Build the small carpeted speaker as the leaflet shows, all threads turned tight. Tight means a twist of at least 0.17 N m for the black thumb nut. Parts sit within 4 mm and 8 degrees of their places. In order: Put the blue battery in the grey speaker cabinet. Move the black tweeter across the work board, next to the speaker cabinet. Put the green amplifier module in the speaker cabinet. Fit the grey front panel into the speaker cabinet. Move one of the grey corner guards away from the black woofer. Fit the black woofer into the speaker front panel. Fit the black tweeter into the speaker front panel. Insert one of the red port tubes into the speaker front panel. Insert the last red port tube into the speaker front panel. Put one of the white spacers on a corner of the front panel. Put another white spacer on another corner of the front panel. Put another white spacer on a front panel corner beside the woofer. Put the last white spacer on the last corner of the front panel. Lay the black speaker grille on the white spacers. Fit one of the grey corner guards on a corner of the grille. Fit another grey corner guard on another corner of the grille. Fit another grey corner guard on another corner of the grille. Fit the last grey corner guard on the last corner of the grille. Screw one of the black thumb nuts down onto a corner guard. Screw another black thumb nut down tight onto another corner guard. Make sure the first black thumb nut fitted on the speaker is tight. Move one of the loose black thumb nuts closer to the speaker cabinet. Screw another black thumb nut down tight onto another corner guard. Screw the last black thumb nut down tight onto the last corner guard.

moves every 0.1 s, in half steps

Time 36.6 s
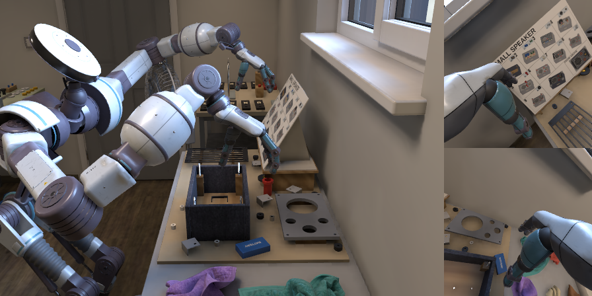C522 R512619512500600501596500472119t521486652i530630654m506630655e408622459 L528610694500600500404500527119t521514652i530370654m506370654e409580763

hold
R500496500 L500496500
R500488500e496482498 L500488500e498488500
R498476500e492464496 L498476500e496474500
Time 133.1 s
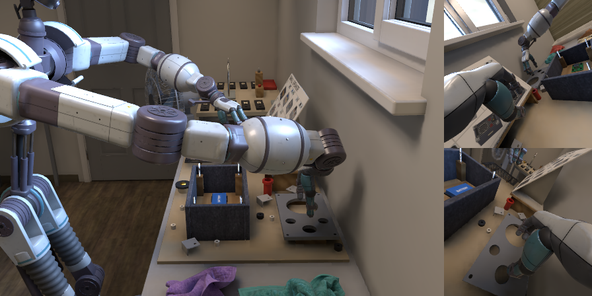C522 R559662534500600500501500600084t521506653i534610654m509610655e460584475 L509641632531588465442547566034t521470653i534415654m509414655e392571731

R499540498499498498500
R499552498
R500550500
R501542502
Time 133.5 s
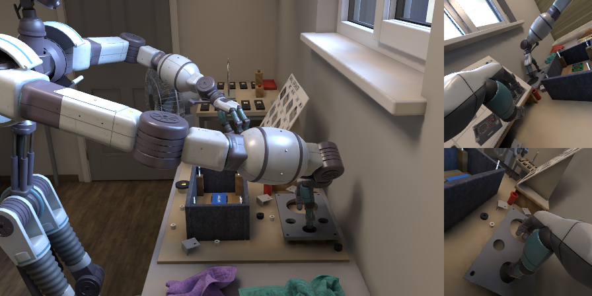C522 R559672533501600500500500600084t521506653i534610654m509610655e460589478 L509641632531588465442547566034t521470653i534415654m509414655e392571731

R500534500
R500520500
hold
hold
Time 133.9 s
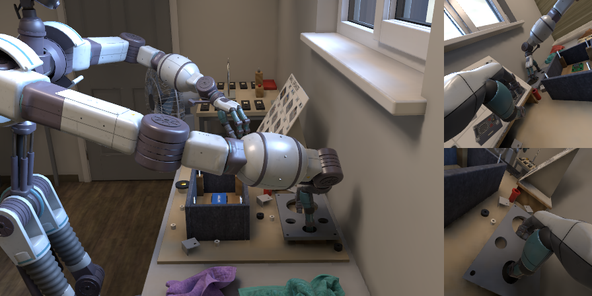C522 R559676534501600500501500600084t521506653i534610654m509610655e460591481 L509641632531588465442547566034t521470653i534415654m509414655e392571731

hold
Rt501503500i500497500m500498500
R500500500500502500500t501507500i500494500m500495500
Ri500494500
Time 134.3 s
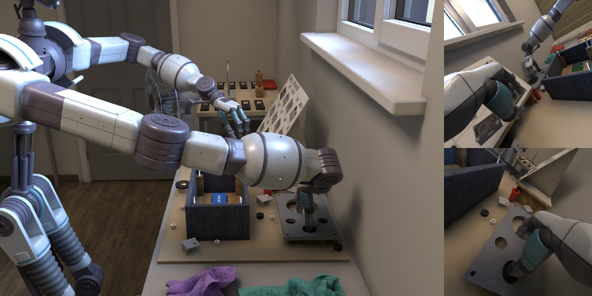C522 R559676533501600499502501600076t522510653i534606654m509607655e460591480 L509641632531588465442547566034t521470653i534415654m509414655e392571731

R500500500500500500500t500505500i500494500m500495500
Rt500505500i500494500m500495500
R500500500i500495500m500495500
Rt500504500i500495500m500495500
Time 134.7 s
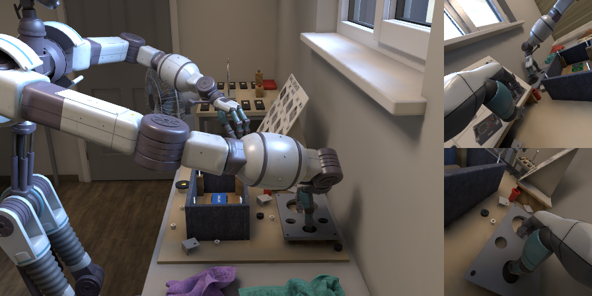C522 R559676533501600499501501600066t522514653i534601654m509601655e460591480 L509641632531588465442547566034t521470653i534415654m509414655e392571731

Rt500499500i500500501m500495500
Rt500504500i500498500m500498499
Rt501516498i499493499m500494498
R500496500t501528496i499487498m500489497
R500470500t502531495i499486498m499487497
R498438501t502531495i499484498m499485497e499462469
